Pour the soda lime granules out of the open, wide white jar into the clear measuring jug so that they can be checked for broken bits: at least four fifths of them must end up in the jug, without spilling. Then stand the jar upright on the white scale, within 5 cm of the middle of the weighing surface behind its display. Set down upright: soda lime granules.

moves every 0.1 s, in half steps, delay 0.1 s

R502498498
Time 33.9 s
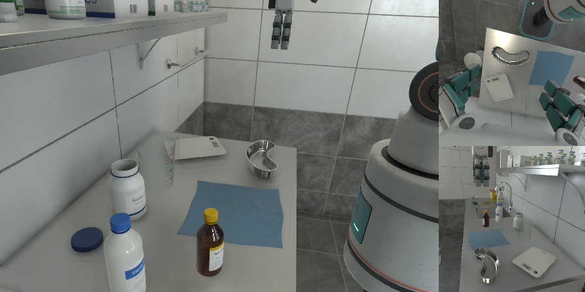C525 R550527497500600500477500403120e627430410

R502500498
R502508498e500512502
R502520498e500524500
R502532498e500536500
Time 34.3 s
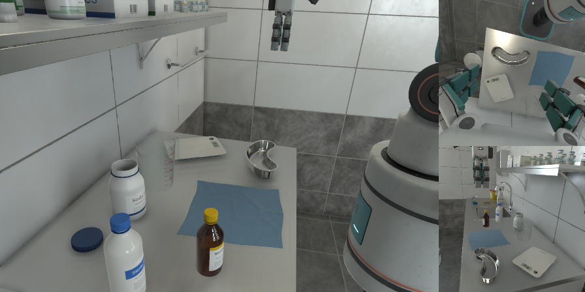C525 R550529497500600500477500403120e626431410

R502540498e498540502
R502548498e497542504
R502546498e497540504
R502540498e498540502
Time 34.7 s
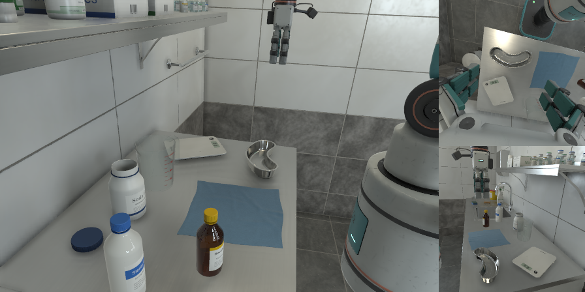C525 R550539496500600500477500403120e626440410

R502538498e500540502
R502538498e500540502
R502536498e500540500
R502536498e500540500
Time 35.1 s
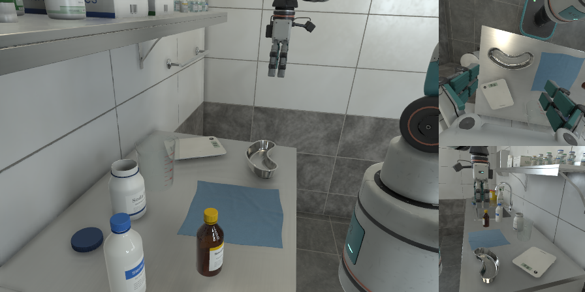C525 R550548496500600500477500403120e626448410

R502534498e500540500
R502536500e500540502
R502538500e498540502
R502538498e500540500
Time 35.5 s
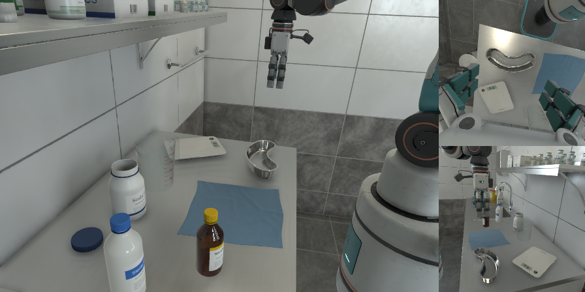C525 R550557497500600500477500403120e626457410

R502536498e500540500
R502536498e500540500
R502536498e500540500
R502538498e500540500
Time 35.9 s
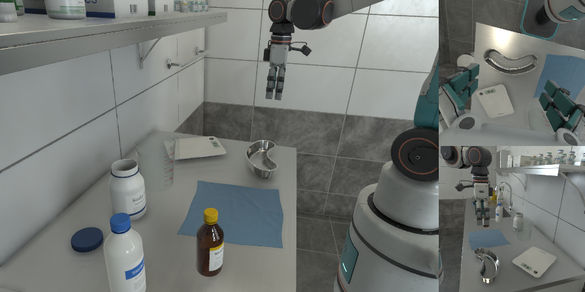C525 R550566497500600500477500403120e626466410

R502538498e500540500
R502532498e500540500
R502520498e503538496
R502508498e502522498
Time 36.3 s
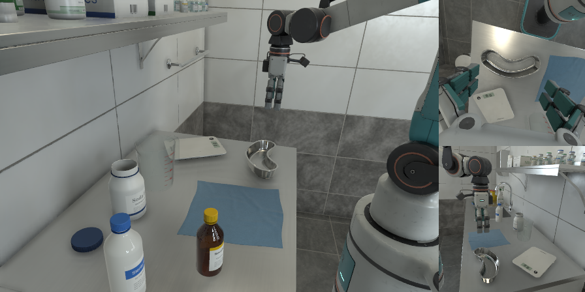C525 R550574497500600500477500403120e626475410

hold
hold
hold
hold
R498500498
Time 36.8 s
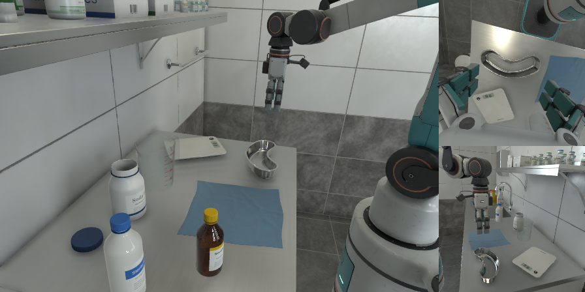C525 R550575496500600500477500403120e627478410

R484508487501500506500
R466516474502498511500
R447524456503498517500
R430530445502498521500
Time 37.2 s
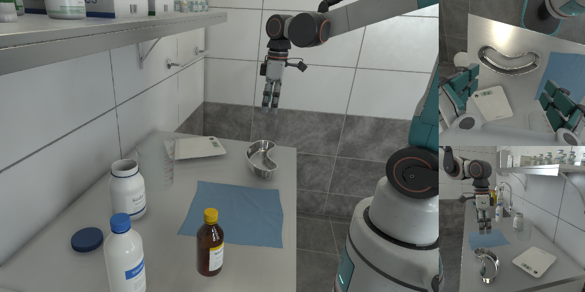C525 R546577494496600501478500402120e627478410

R424532436502496523500
R424532434504496525500
R427532430503496527500
R429532429501496527500
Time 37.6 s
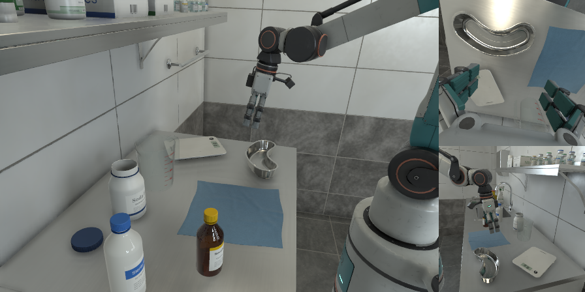C525 R530584481481598503480499402120e628478409

R430530427501496529500
R432528423503496529500
R435526422503496529500
R437526420503496531500
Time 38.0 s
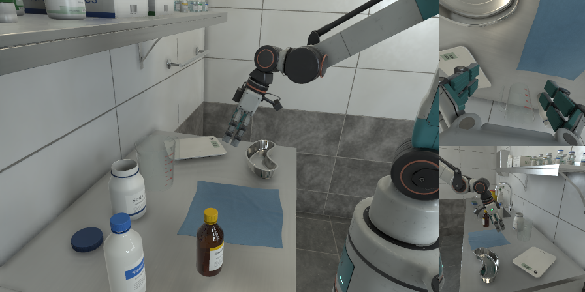C525 R514592465462592505483498401120e628478409

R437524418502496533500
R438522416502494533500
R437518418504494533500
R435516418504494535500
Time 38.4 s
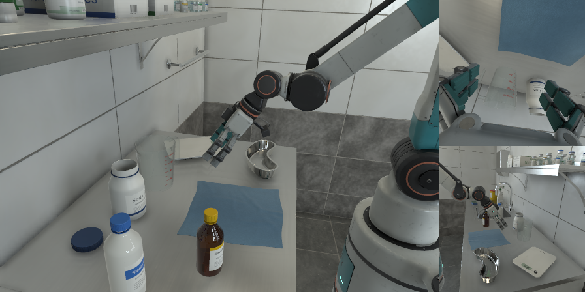C525 R499598447442581506487498401120e623478411

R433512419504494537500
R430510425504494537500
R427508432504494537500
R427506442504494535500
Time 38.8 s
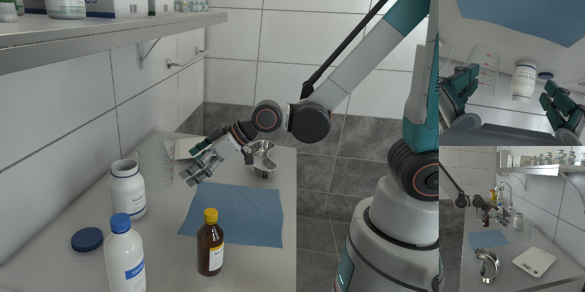C525 R484601430422562507491499400120e608480413

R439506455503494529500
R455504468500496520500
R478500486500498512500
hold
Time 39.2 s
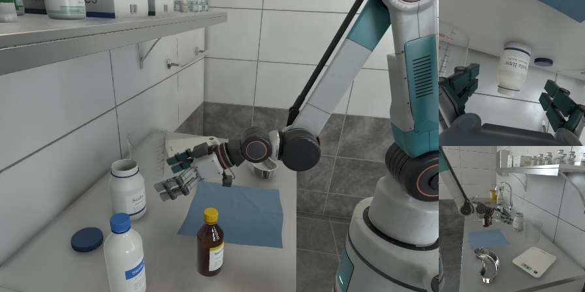C525 R470603419410544506494500400120e588486412

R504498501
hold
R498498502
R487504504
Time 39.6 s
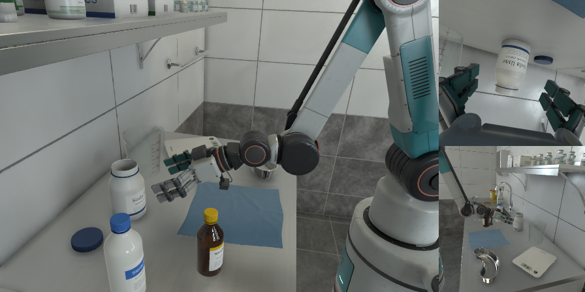C525 R469603419409542505494500400120e586486412

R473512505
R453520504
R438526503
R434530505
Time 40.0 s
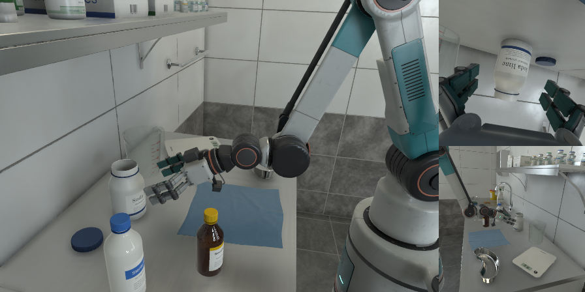C525 R463606419409542505494500400120e579489413

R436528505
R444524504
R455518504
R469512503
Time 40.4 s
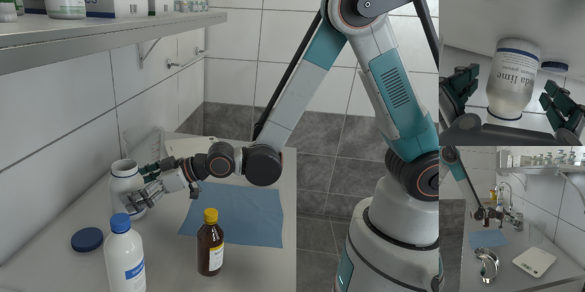C525 R448613420409542505494500400120e567497413

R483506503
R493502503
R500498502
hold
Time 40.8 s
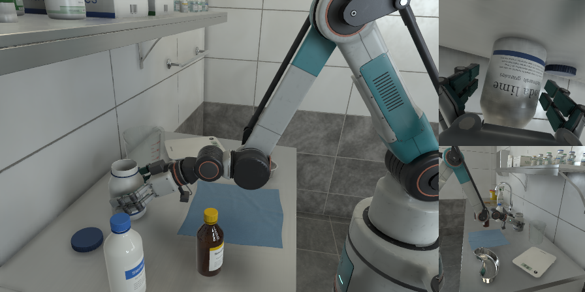C525 R443615421409542505494500400120e563500414

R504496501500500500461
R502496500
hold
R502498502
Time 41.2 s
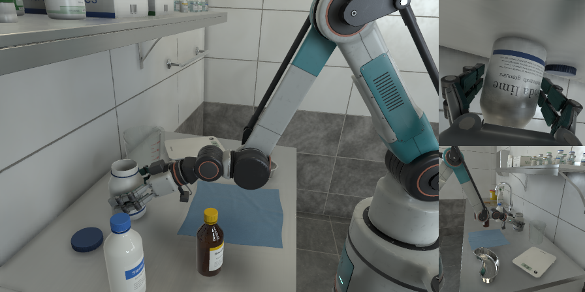C525 R443615420410542505494500400098e563500414

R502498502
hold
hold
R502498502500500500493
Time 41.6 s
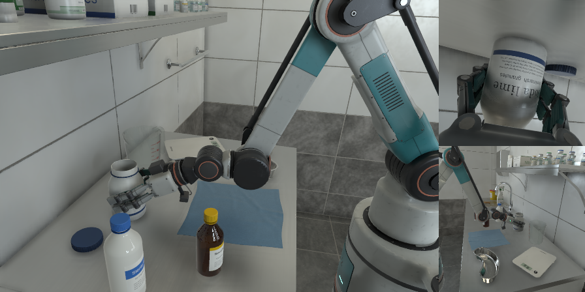C525 R443615421409542505494500400087e563500414

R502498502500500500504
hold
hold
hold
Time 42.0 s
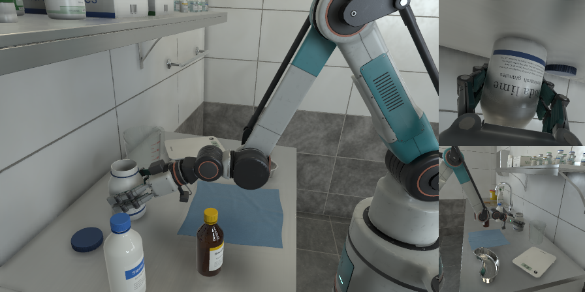C525 R443615421409542505494500400087e563500414

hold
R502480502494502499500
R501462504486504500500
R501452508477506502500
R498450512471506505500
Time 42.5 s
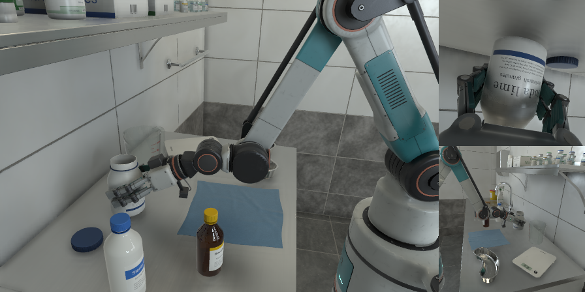C525 R442611421410543504492493401087e566497414

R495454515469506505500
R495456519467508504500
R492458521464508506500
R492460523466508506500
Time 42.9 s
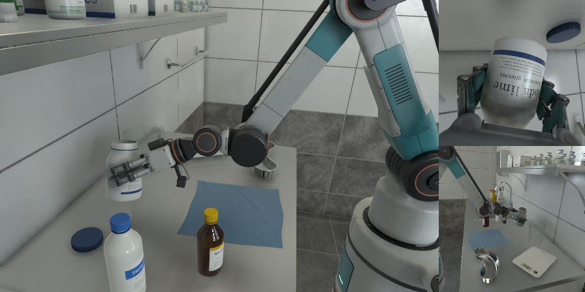C525 R441601424409541499487468406087e573493416

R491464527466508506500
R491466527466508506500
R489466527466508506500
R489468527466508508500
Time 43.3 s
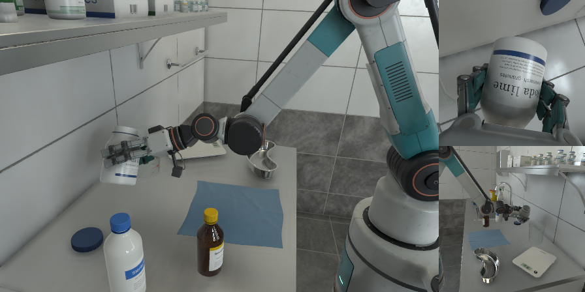C525 R438594430407536494484444419087e576492419

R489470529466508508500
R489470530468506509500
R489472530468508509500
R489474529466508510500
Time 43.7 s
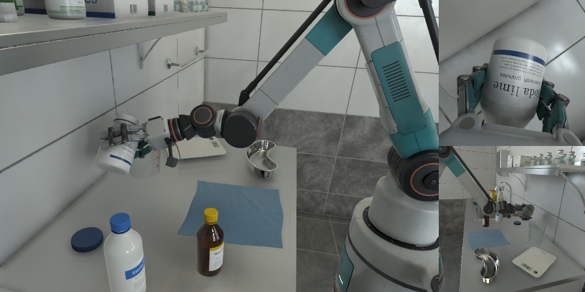C525 R435588436404528491484424437087e576492422

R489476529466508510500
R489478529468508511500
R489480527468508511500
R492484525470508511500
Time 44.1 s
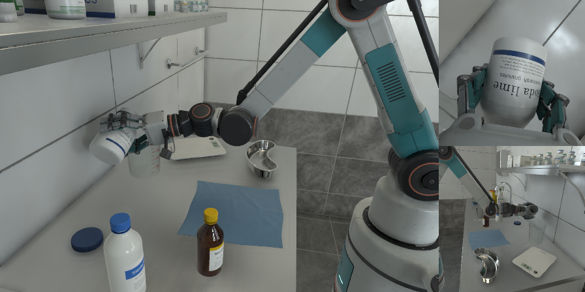C525 R432584442402518491487410459087e574494425

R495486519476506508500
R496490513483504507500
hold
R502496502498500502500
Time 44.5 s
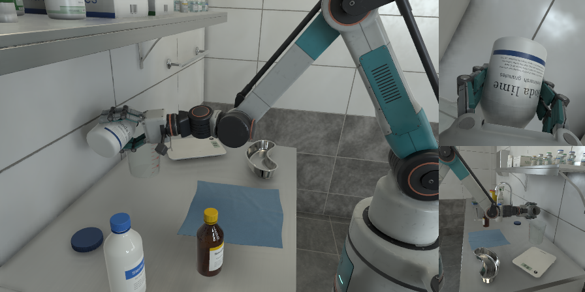C525 R430582446401511493491404475087e571496427

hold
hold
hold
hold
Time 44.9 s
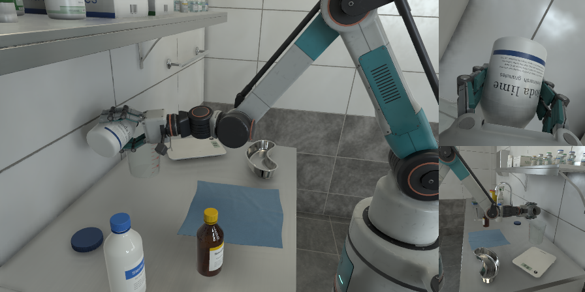C525 R430582446401511493491403475087e571496427

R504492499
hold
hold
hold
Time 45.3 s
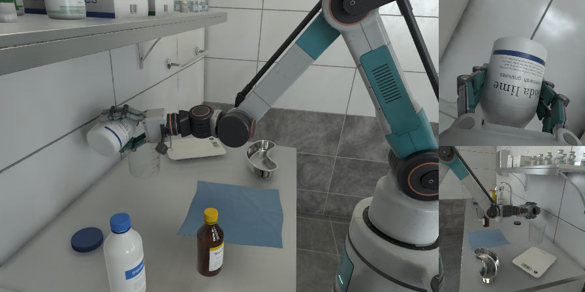C525 R430581446401511493491404475087e571496427

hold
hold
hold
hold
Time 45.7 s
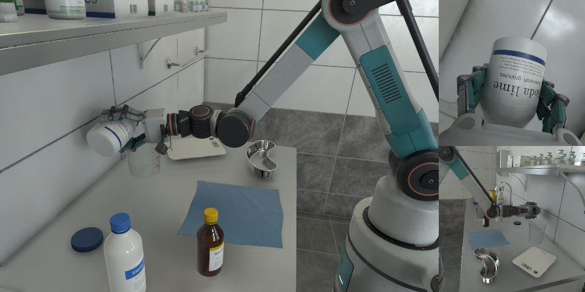C525 R430581446401511492491404475087e571496427

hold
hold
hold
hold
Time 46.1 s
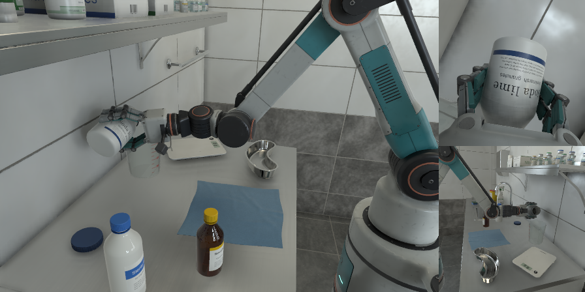C525 R430581446401511493491404475087e571496427

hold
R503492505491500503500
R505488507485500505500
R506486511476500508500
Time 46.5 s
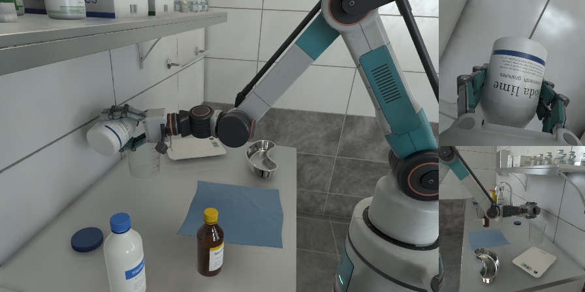C525 R430581446401510492492402479087e571496427

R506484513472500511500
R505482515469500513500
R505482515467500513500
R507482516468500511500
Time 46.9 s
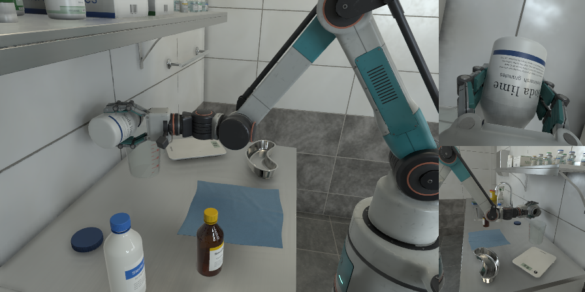C525 R431578449400500491500400501087e570497429

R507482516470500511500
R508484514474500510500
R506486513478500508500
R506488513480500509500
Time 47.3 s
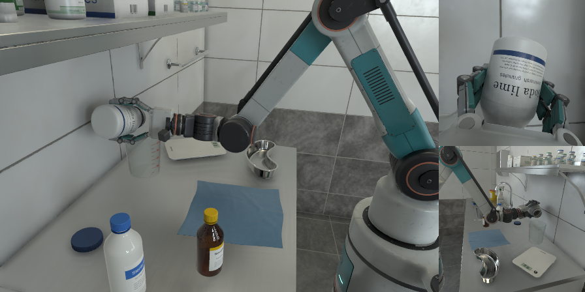C525 R433575452401491492507403523087e568499431

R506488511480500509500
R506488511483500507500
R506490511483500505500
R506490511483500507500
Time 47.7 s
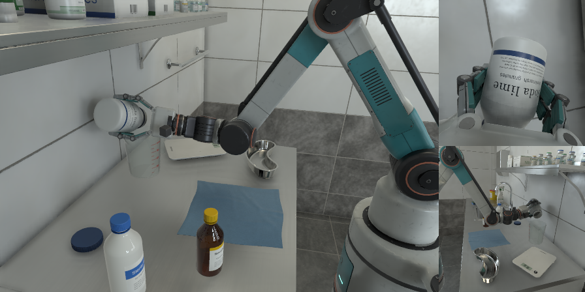C525 R433573455401484494513408536087e567500432

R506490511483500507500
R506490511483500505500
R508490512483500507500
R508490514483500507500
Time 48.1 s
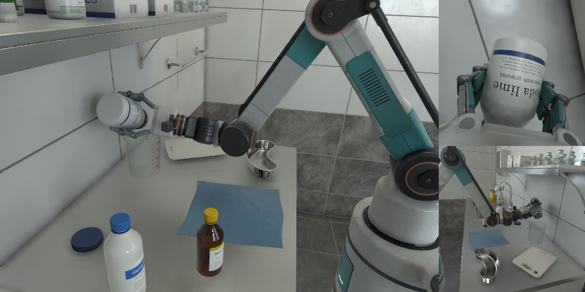C525 R434572457402479496517414548087e566501433

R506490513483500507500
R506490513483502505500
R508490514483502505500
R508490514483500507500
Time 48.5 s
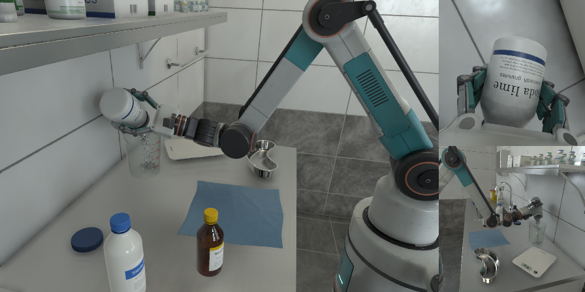C525 R435570460403474500521422559087e564502434

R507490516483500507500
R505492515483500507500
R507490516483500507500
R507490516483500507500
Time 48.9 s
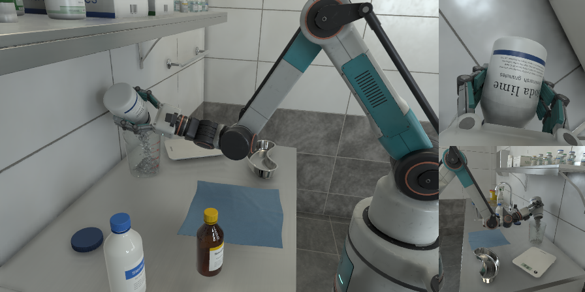C525 R436569464405469504525432569087e564503435

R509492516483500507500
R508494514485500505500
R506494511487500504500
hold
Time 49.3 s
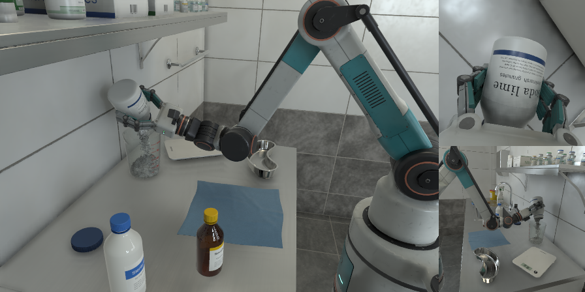C525 R438568467406466508528443577087e563504436

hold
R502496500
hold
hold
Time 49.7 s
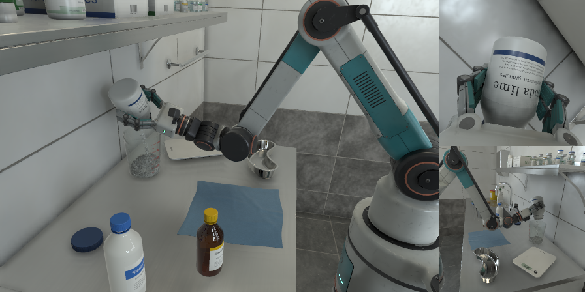C525 R438568467407465509528444578087e563504436

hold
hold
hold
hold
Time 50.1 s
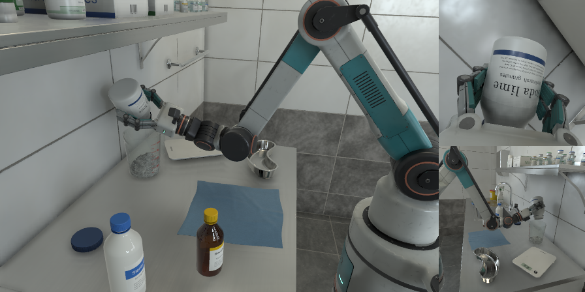C525 R438568467407465508528444578087e563504436

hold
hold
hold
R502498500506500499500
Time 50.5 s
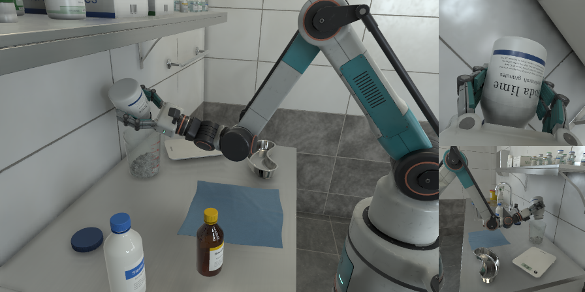C525 R438568467407465508528444578087e563504436

R502498500515500497500
R502496498524500492500
R502494498530500489500
R504492501535500488500
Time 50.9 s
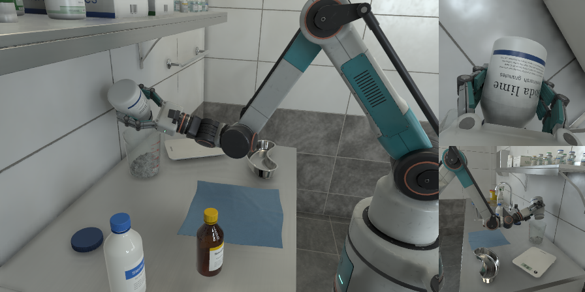C525 R438568467405469504525433569087e564503436

R502494500535500488500
R502494498535500488500
R502492498535500488500
R502492500533500487500
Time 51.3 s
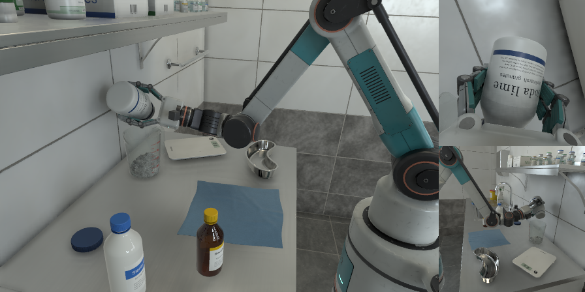C525 R438567467403478497518414549087e569500437

R504492501533500487500
R506492503534500490500
R509492508534502490500
R514494515533502487500
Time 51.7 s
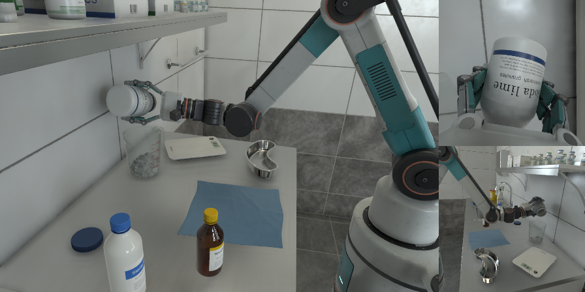C525 R438566468401488493510404525087e574496436

R519494522533504487500
R522496526535504488500
R523496528535504488500
R529496533533506487500
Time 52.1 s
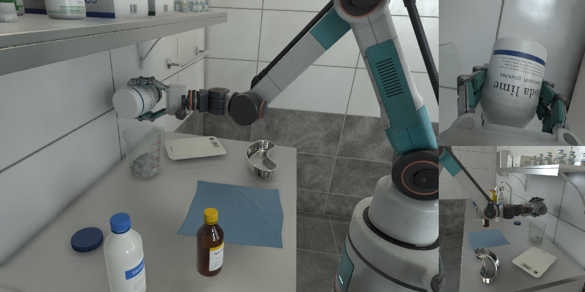C525 R442566473400500494500400498087e581492435

R530498538533508485500
R532498540533508485500
R533498544533508485500
R535498545531508485500
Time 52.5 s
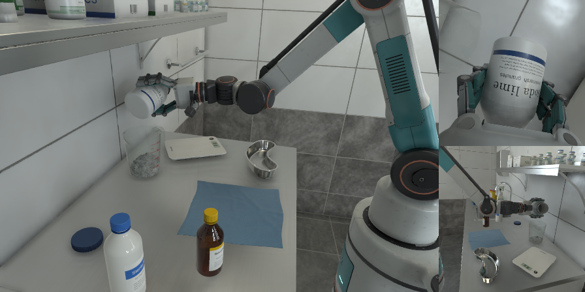C525 R448566481401512500488404473087e588488433

R536498547531508485500
R538500547531508485500
R538506547531508483500
R536514547531508483500
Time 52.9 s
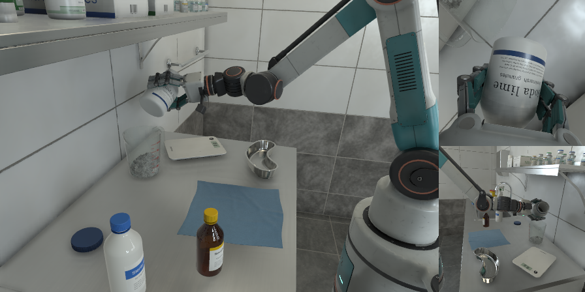C525 R456567492403522510475416452087e595485432

R536520547531508483500
R536528547531508483500
R537534545530508481500
R535540545530508481500
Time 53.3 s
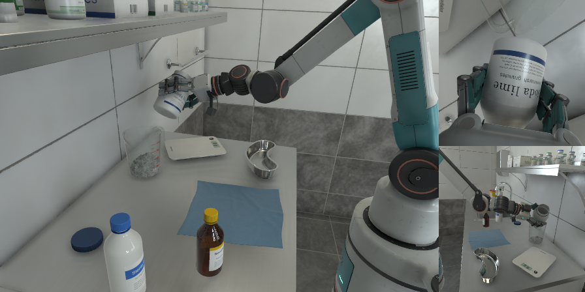C525 R464573502408531522462433436087e597485432

R533544542532508481500
R530548538530508481500
R529552533530508479500
R525552531530506479500
